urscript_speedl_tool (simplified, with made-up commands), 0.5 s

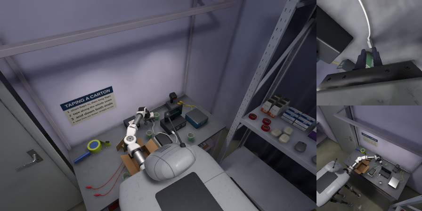R -71 1196 1080, 34 90 28, -93 36 -3, 19. Base. Camera 1253, -1 68 74, 100 1 0

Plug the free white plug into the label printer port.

speedl(in_tool([0.002, 0.011, 0.028, -0.02, -0.03, -0.10]), a=5)
rq_move(212)
set_base([0.000, 0.000, 0.000])
